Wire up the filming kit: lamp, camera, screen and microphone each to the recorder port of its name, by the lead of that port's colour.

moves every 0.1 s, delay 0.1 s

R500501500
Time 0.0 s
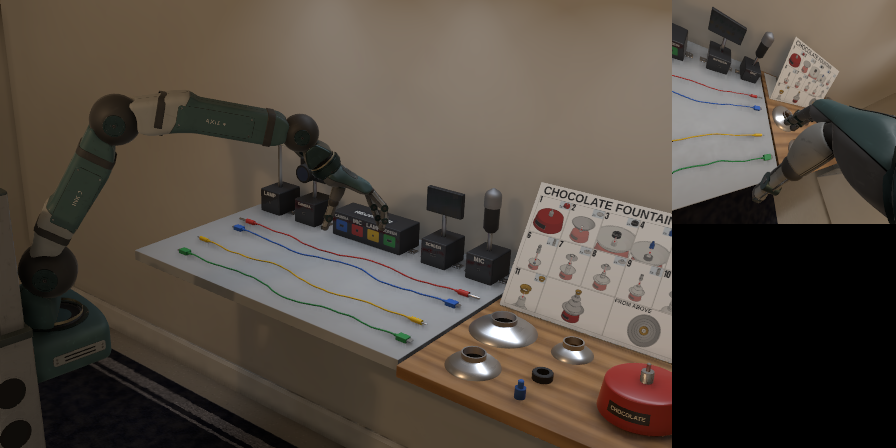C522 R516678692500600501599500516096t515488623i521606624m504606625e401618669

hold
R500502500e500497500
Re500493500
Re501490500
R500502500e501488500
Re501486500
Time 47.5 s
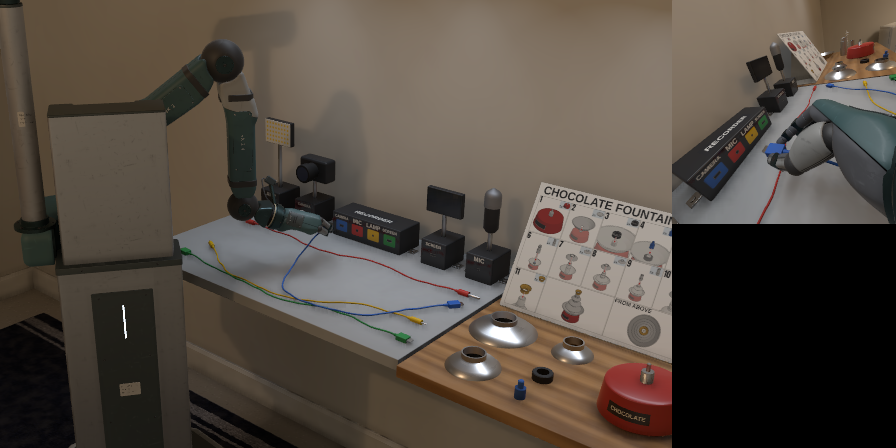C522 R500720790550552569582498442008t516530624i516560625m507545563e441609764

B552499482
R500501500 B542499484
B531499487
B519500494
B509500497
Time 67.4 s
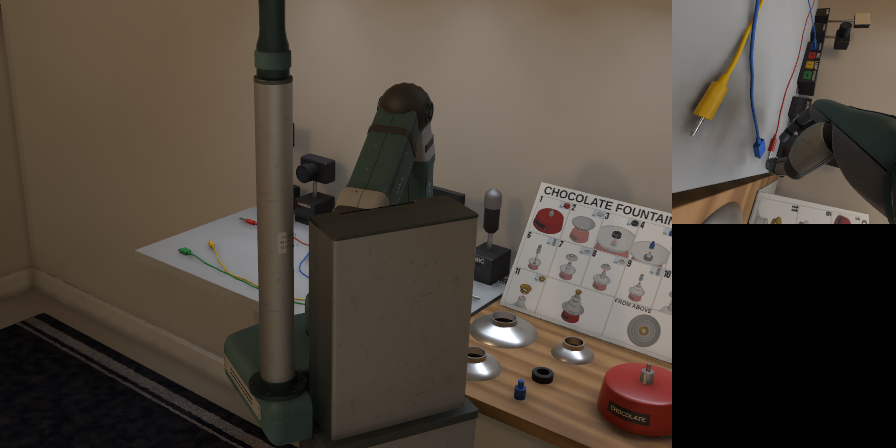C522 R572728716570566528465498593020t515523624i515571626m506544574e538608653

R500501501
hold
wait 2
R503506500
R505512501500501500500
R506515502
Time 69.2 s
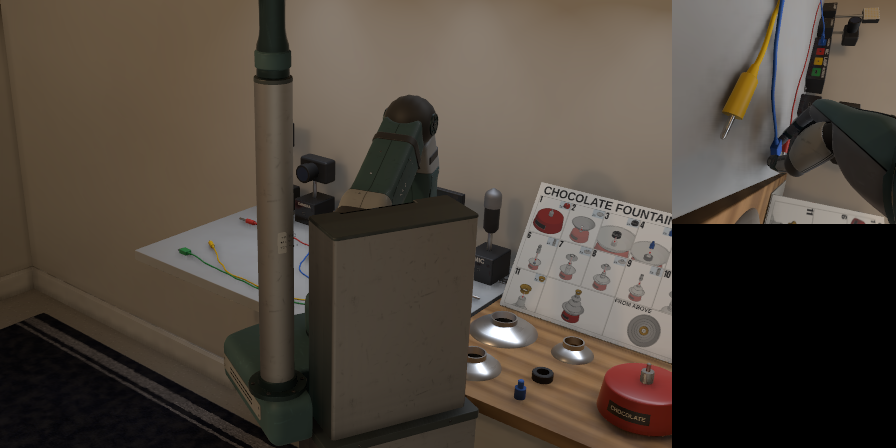C522 R575736717570566527466498594011t515528624i515564626m506544574e541614658

Rt500504500i501493500
Rt500502499i501495498
Rt500507498i501491497m500500498
Rt501513496i502487495m500500497
Rt502515496m500500497
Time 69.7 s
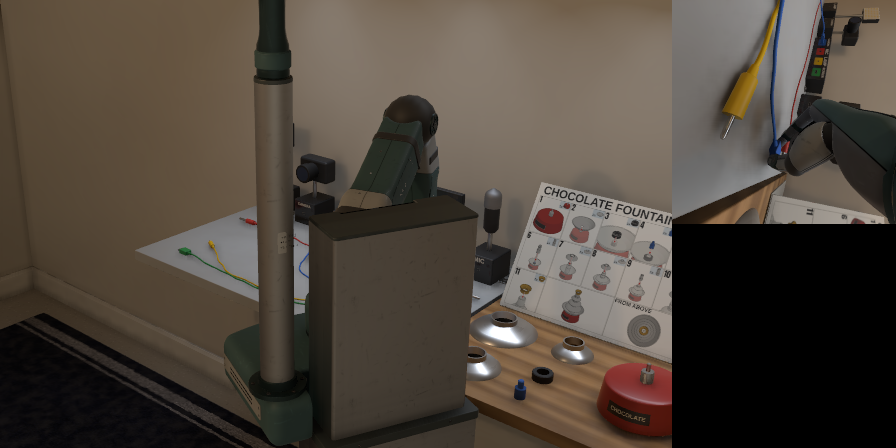C522 R575736717570566527466498594008t515529624i516559626m506544573e541614658

Ri502487496m500500497
Rm500500497
Rm500500497
Rm500500497
hold
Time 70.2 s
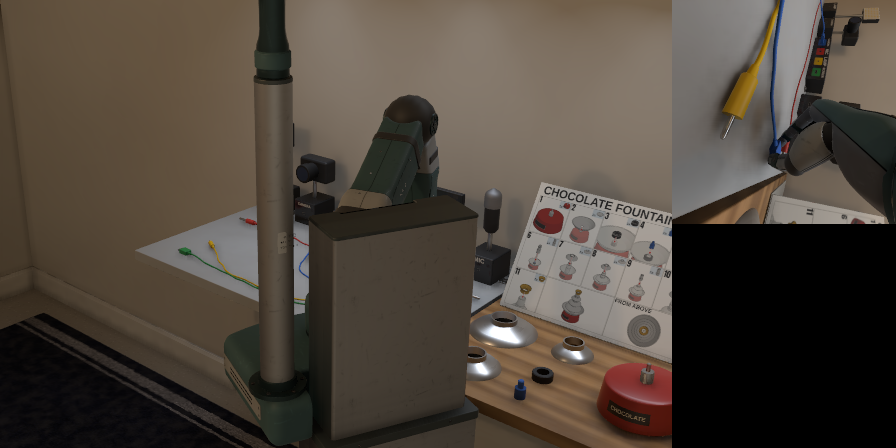C522 R575736717570566527466498594007t515529624i516559626m507544568e541614658

R500500500t502517495i503485494m500500497
R500493500t502520494i503482493m500500497
R498485500t502521493i503481492m500500497
R487479501500497500500m500501498
R475478503500495500500m500501498
R462480505500492500500
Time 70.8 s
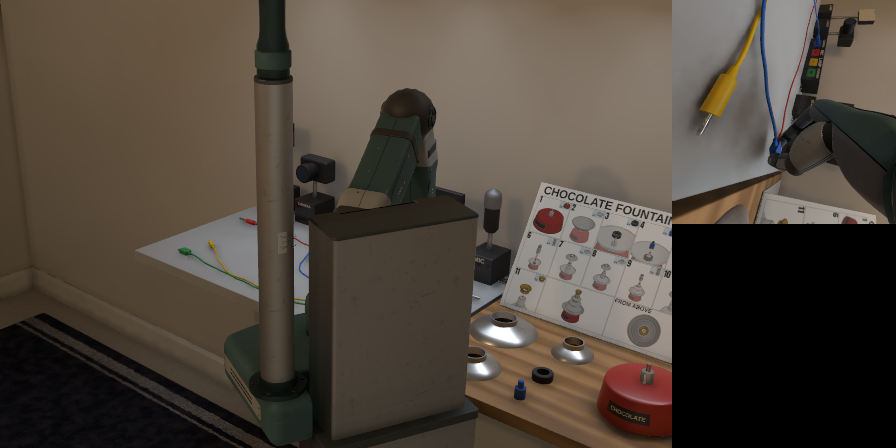C522 R573730717570566528464498593007t515530624i516559625m507544564e539610655

R454484505500490500500
R449487506500489500500
R448487507500489500500
R448487507500489500500
R448486506500488500500
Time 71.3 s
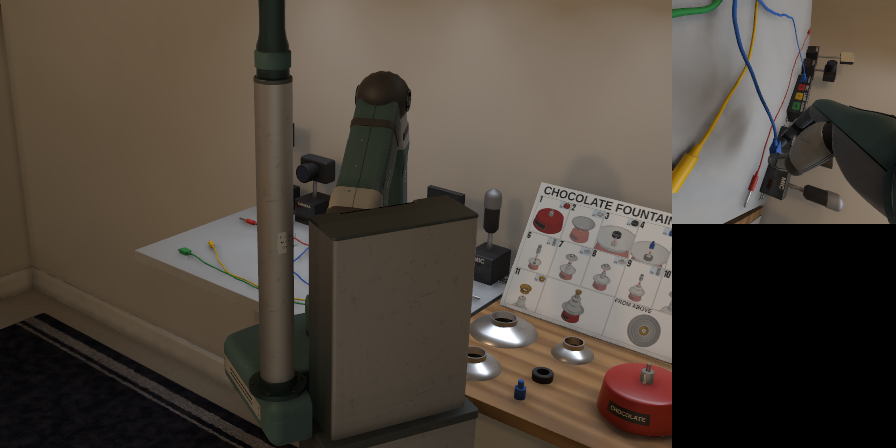C522 R550721720565565539449498586007t515530624i516559626m507545563e527601651

R448487506500488500500
R449487506500489500500
R451488506500489500500
R455488506500490500500
R464491505500492500500
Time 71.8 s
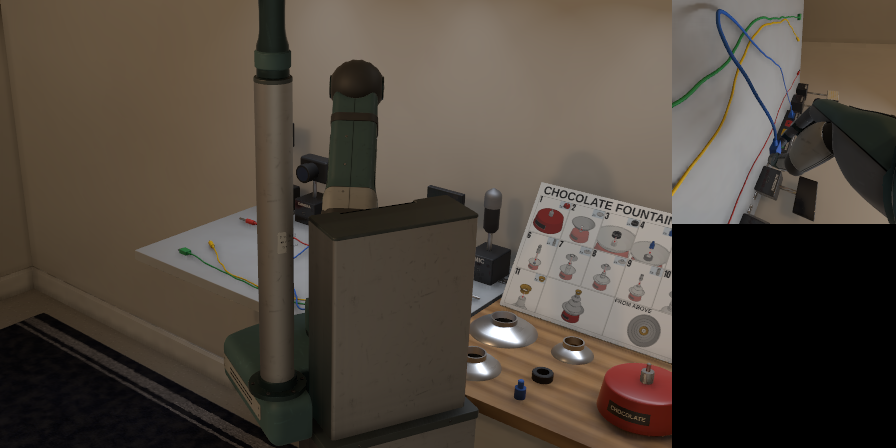C522 R525714723556565552433498574007t515530624i516559626m507545563e515596646

R475494503500495501500
R487499501
R494500501500499500500
hold
R500501500
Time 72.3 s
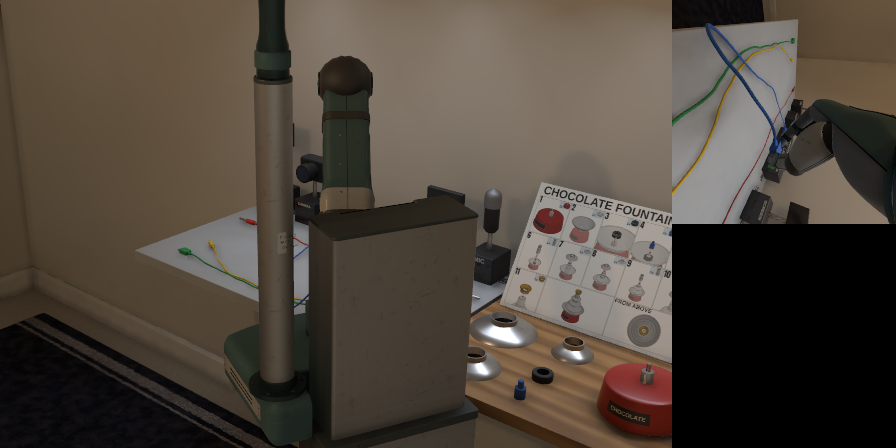C522 R514711725551565556427498569007t515530624i516559626m507545563e511594644

hold
hold
B503500499
B510500495
B521500488
R499502501500500500500 B533499480
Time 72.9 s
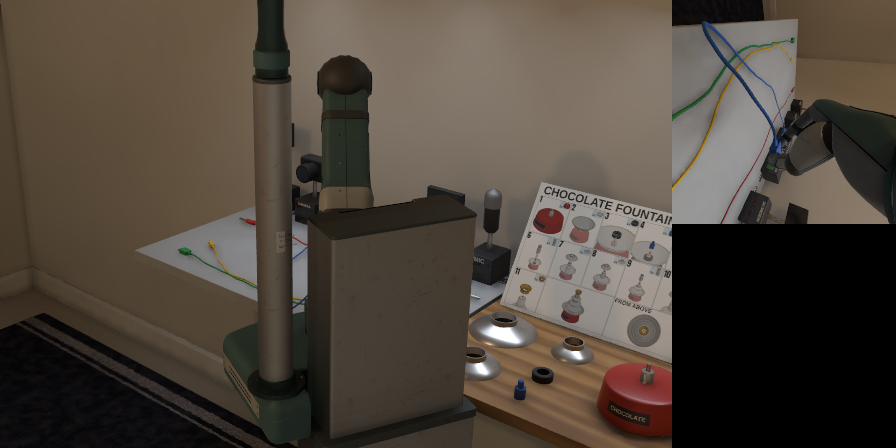C522 R513711727551565556428498569007t515530624i516559626m507545563e510594645

R500502501 B544499473
B553498469
B560498466
B566498463
B570497462
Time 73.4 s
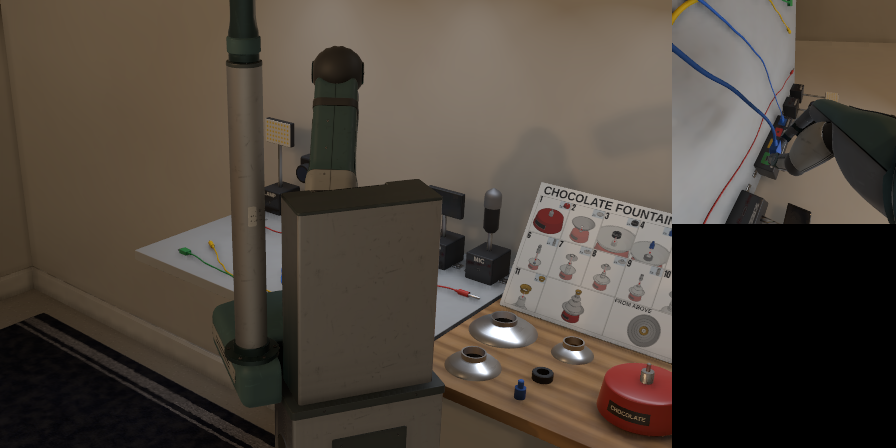C522 R519711750557565550435498576007t515530624i516559625m507545563e507594667

B571497460
B570497461
B567498465
Rt503520494 B563498466
B557498469
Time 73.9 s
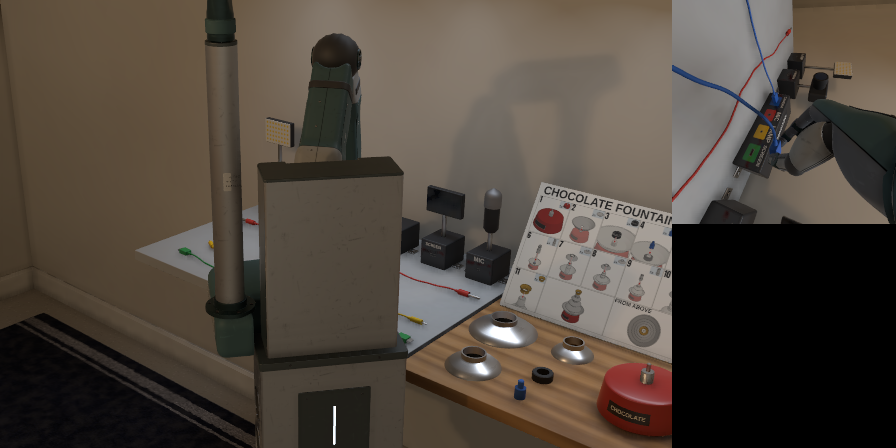C522 R529711782563565542446498584007t515530624i516559625m507545563e507594700

B548498473
B538499480
B527499487
B515500493
hold
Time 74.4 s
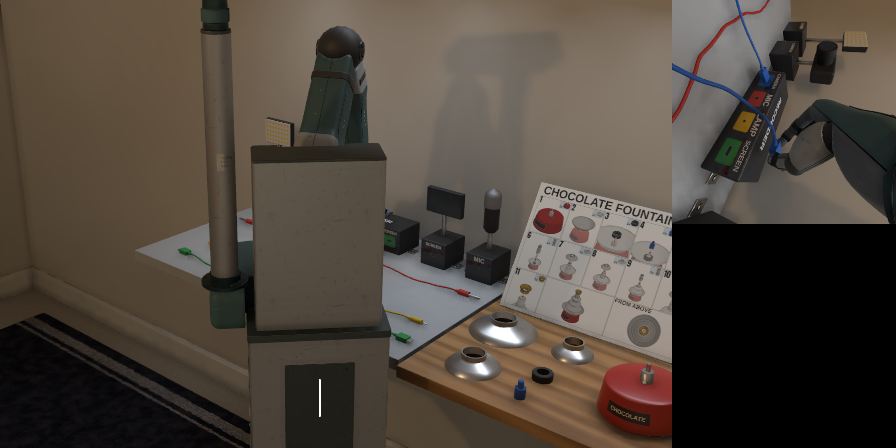C522 R537711799566565537453498588007t516530624i516559625m507545563e508594722

R500500499
hold
hold
R500502501
hold
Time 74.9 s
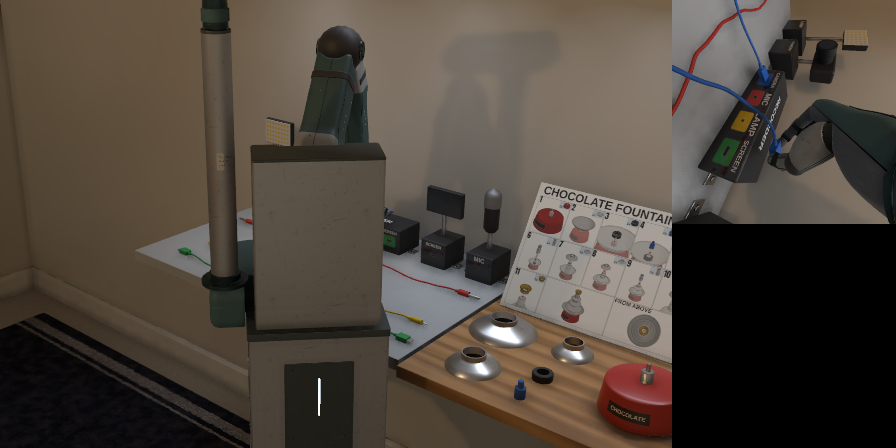C522 R537711800566565537453498588007t516530624i516559625m507545563e509594724

hold
R493498503500498500500
R485494508500496500500
R473491514500494500500
R464491518500492500500
R458494521500490500500
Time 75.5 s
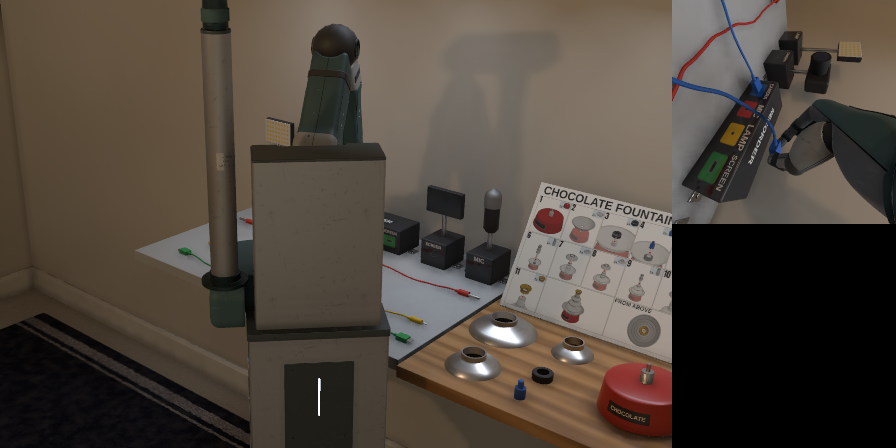C522 R530708804564565541447498585007t516530624i516559625m507545563e506593723

R455499523500489500500
R453504524500490500500
R453508524501490500500
R453511523501490500500
R453514522500490500500
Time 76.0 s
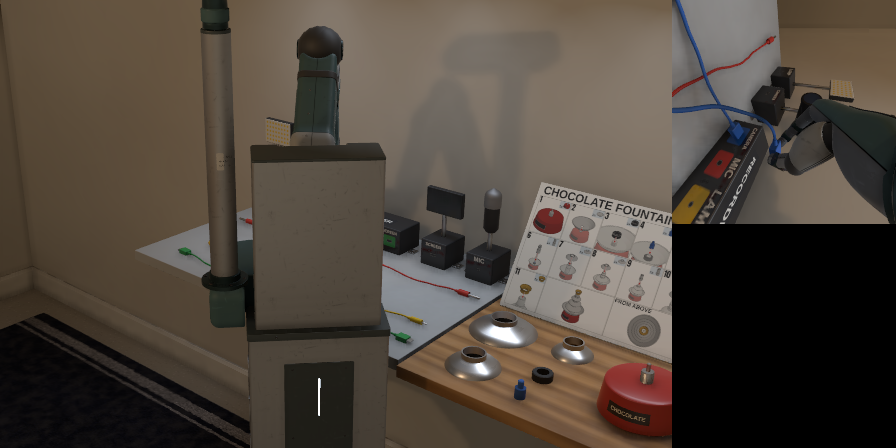C522 R507709816556564552433498574007t516530624i516559625m507545563e498595727

R454516522500491501500
R455519522500492501500t503521493i503482493
R457523521501492500500
R459526520501492500500
R466529520500494500500
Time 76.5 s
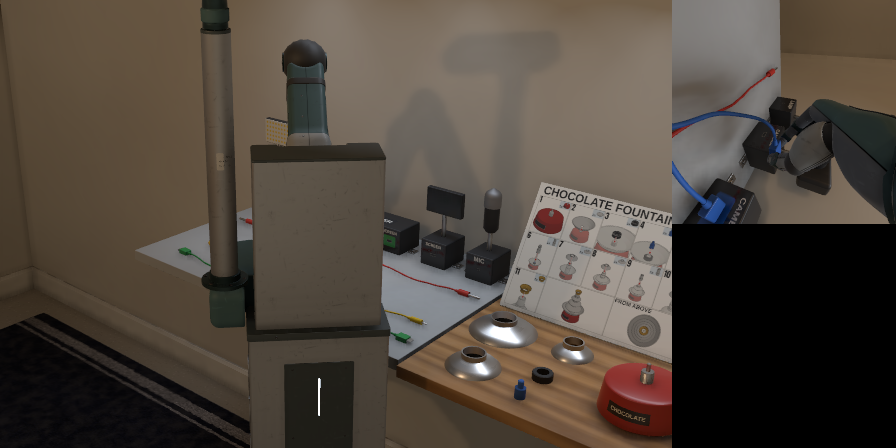C522 R485718827548564560423498564007t516530624i516559625m507545563e489604737

R475530519500496500500
R489523517
R500515512500500501500
R504506507500501501500
R502503502
